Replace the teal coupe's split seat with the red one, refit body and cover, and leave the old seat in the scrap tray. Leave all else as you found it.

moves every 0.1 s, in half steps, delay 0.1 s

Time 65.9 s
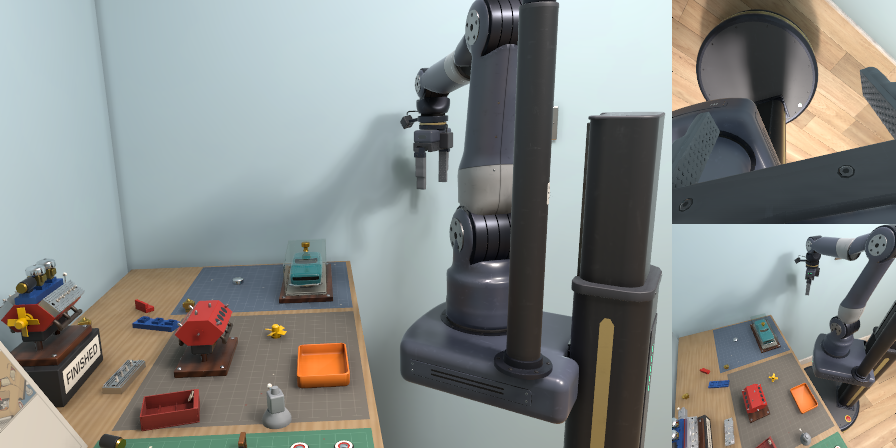C513 R556555574499600500556500583110e571475494

hold
R494498494500498500500
R487494483500494500500
R472486466500486500500
R458480447500478500500
R445474432500472500500
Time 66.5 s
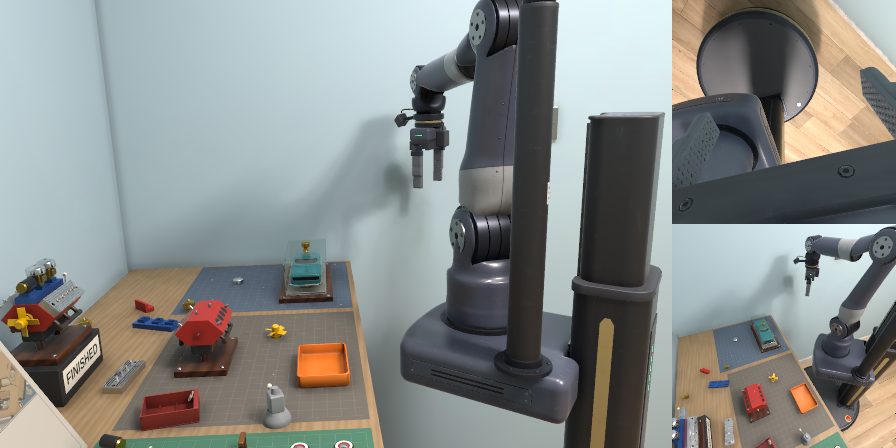C513 R550552566500600500547500588110e573476487

R441472428500470502500
R439472423500468502500
R439472423500468502500
R437472423498468502500
R435470421498466502500
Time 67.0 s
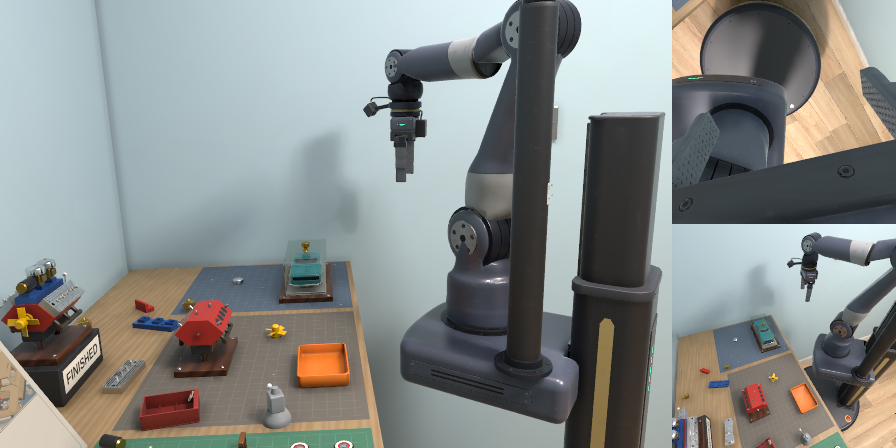C513 R532544543499600500516500599110e586479480

R435470423500468502500
R435472421500468502500
R435472421498468502500
R435470421498468500500
R437472423498468500500
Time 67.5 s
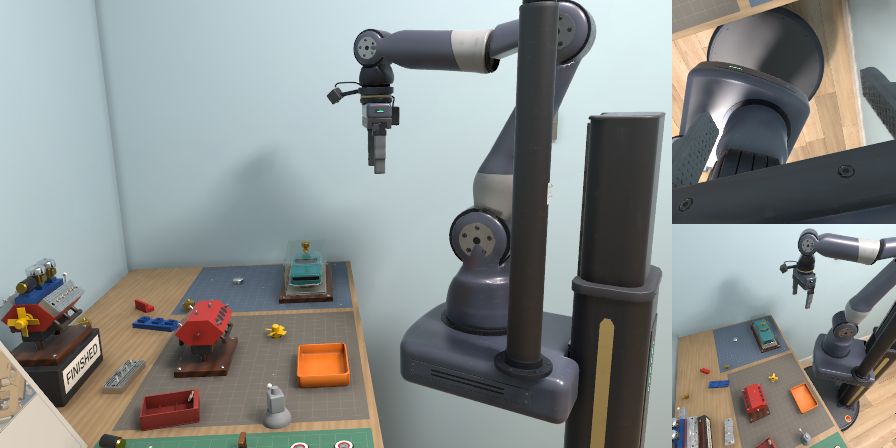C513 R517536524499600501489499599110e594479490

R441474428498470502500
R452480442498476502500
R469486464498484502500
R481492481
hold
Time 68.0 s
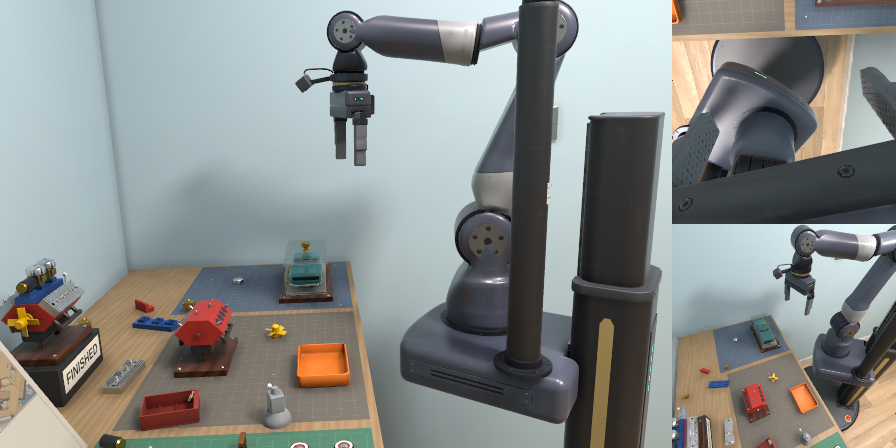C513 R506532511498600500471500596110e590477497

R500500498500498500500
R500500500
hold
B501499505
B505496516
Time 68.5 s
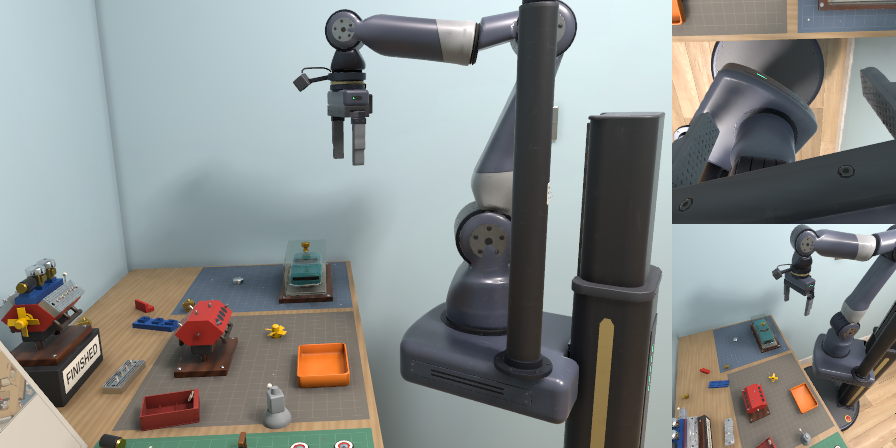C513 R506532510498600500469500595110e590477498

B510492532
B515488547
B519486558
B522484566
B522484567
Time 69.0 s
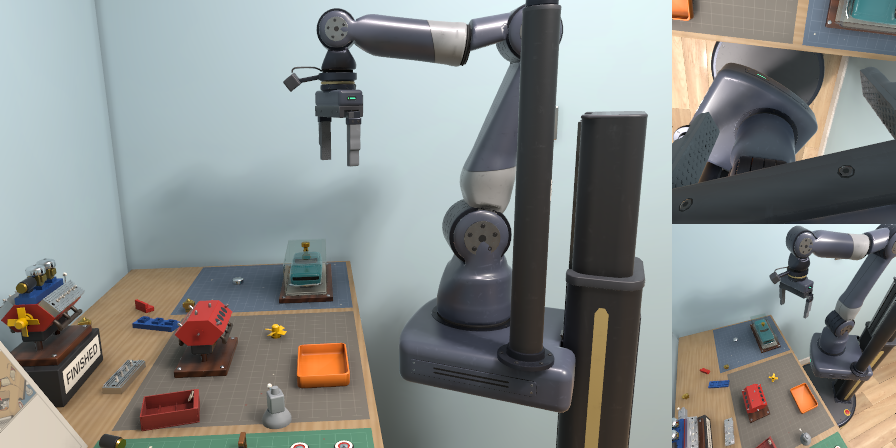C513 R500532506498600500452500588110e585477509

B522484568
B520485563
B517487554
B513491541
B508494525
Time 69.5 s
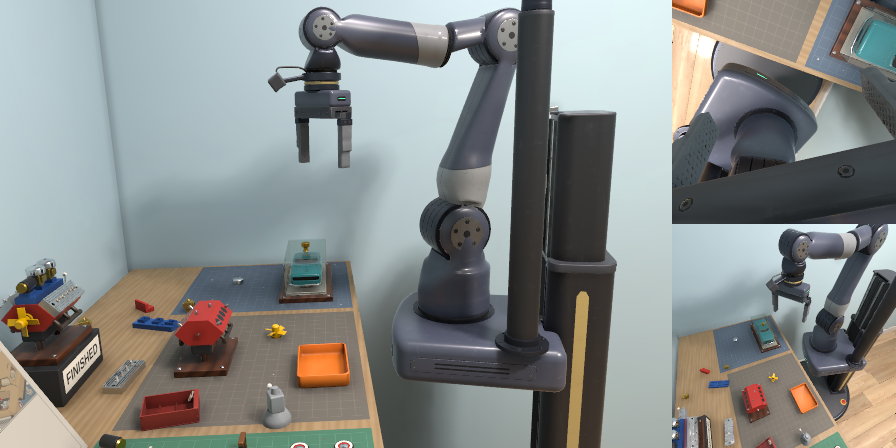C513 R494532500499600499434500575110e577477521

hold
hold
hold
hold
hold
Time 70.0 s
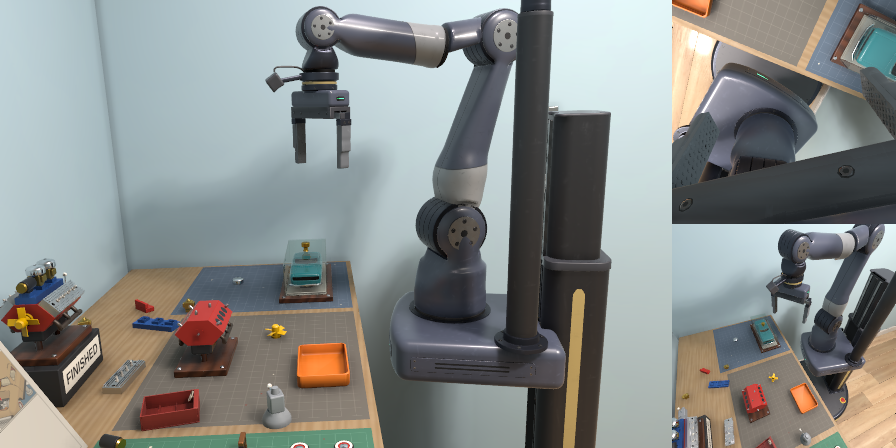C513 R494532499499600499433500575110e576477521

R497506512500510500460
R494516524500524500460
R491530541500546500460
R486542557500564500460
R485550567500574500460
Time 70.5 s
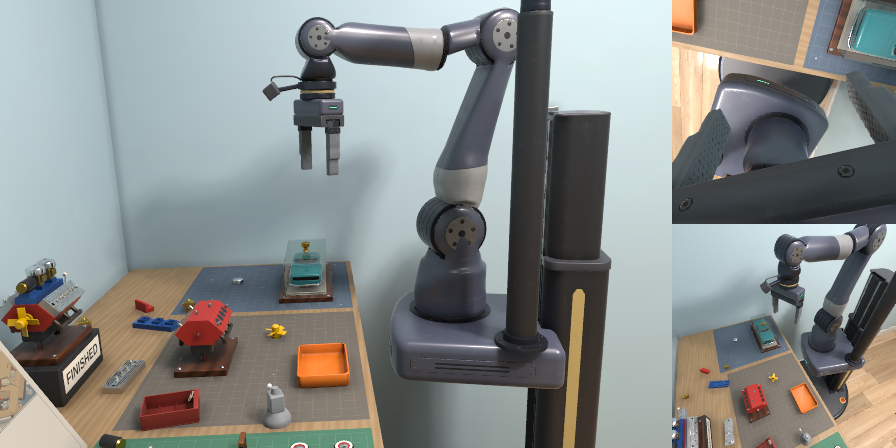C513 R492538508499600499461500592082e576477519

R483554571500578500460
R483554573500578500464
R483554573500580500500
R485552571500578500500
R485554573502580500500
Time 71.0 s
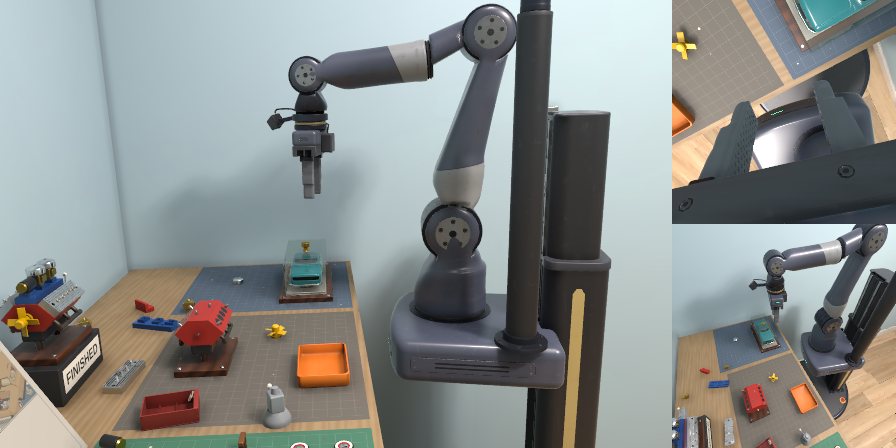C513 R487553527499600500533501594037e569476514

R483554573502580500500
R483554573500580500500
R483554573500580500500
R483554571500580500500
R483552567500576500500
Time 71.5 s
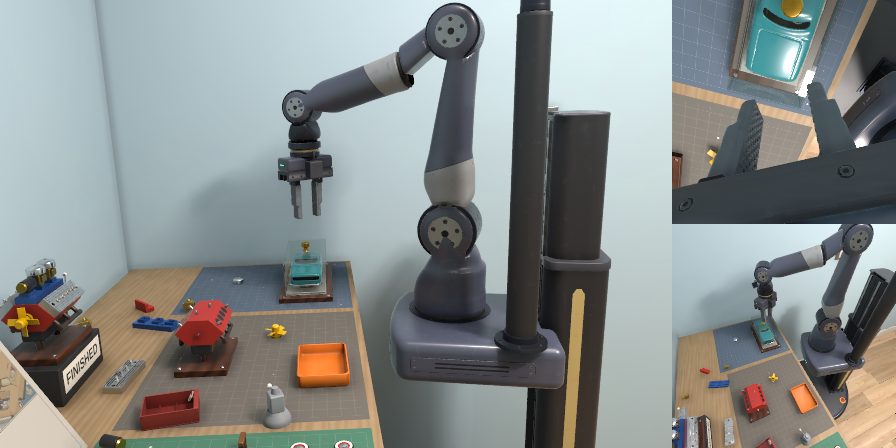C513 R483568546500600500590500545037e553475517

R486546561502568500500
R489534547502552500500
R492520529502532502500
R497508514500516502500
R502502504500504500500
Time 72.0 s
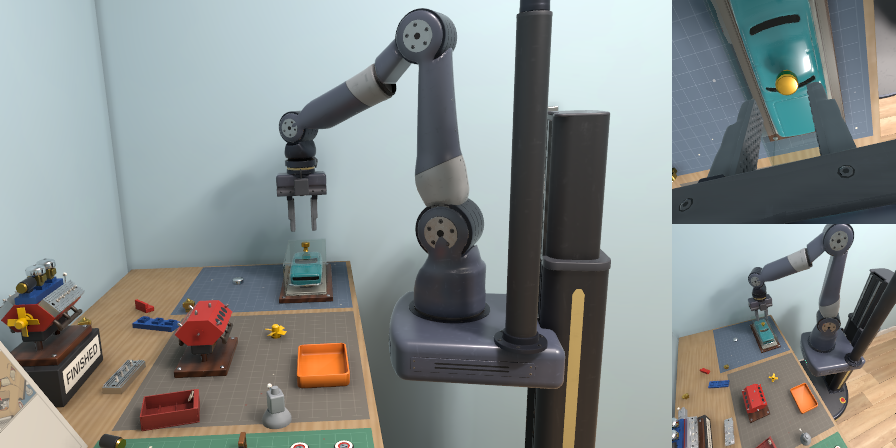C513 R480576557500600500600500505037e544476522

hold
hold
R500508498
R502518496
R504534496
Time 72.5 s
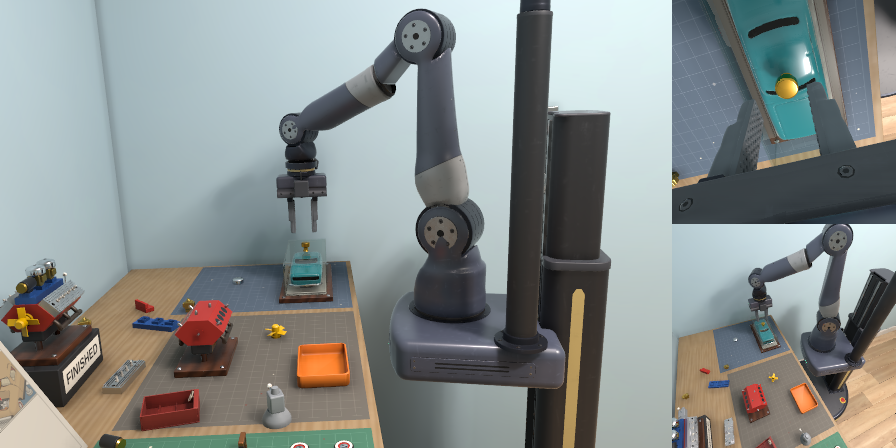C513 R480579557500600500600500505037e544476523

R504544498
R502538500
R500524500
R500512500
hold
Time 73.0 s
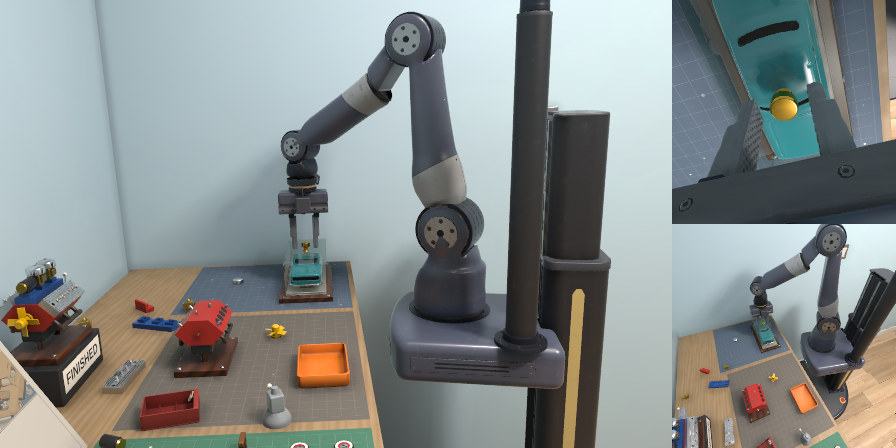C513 R480586556500600500600500505037e540477525

hold
R502498500500502500477
hold
hold
R500500500
hold
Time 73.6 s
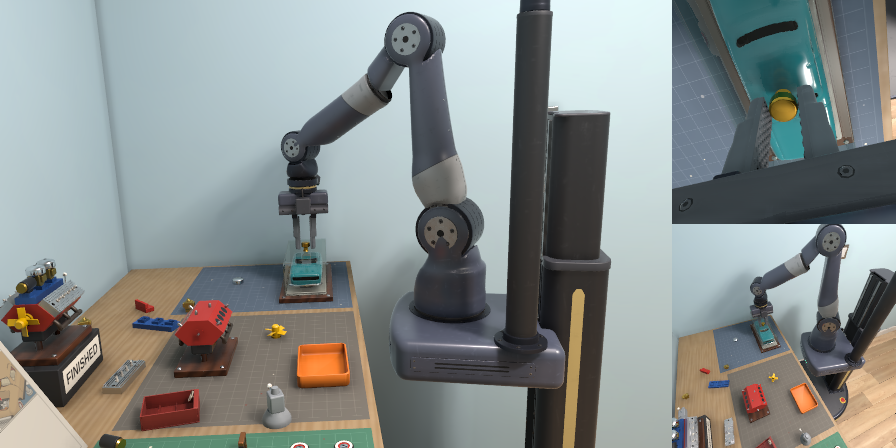C513 R481586556500600500600500504020e540477525

hold
R500500500500500500494
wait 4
R500486500
R500468500
R500440500
R500418500
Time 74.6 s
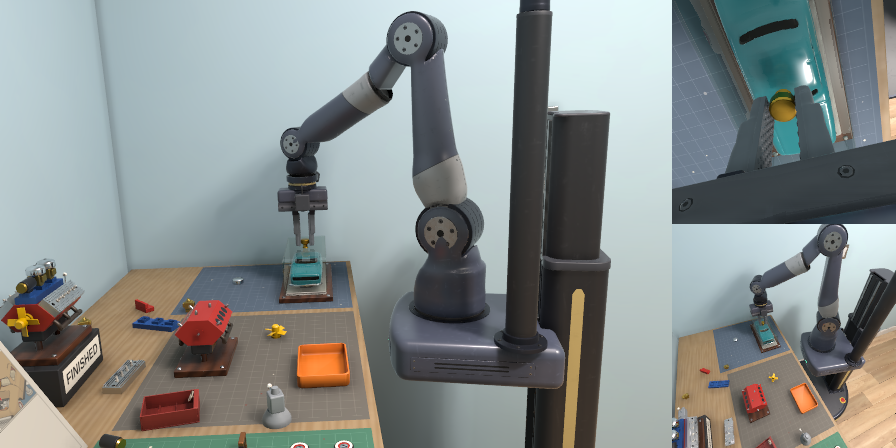C513 R480581556500600500600500504019e543476523

R496404496
R489402489
R466430470
R443464450
R432504439
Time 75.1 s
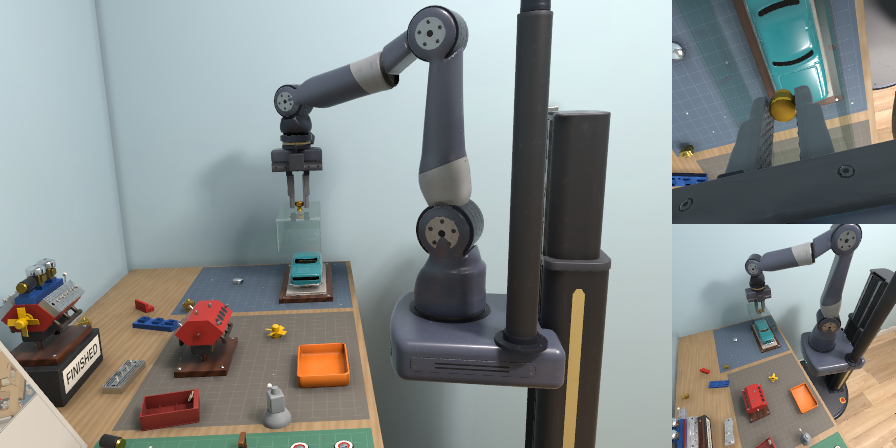C513 R475560552500600500600500504019e547475520

R428532435
R430550437
R434558441
R440566446
R449574452
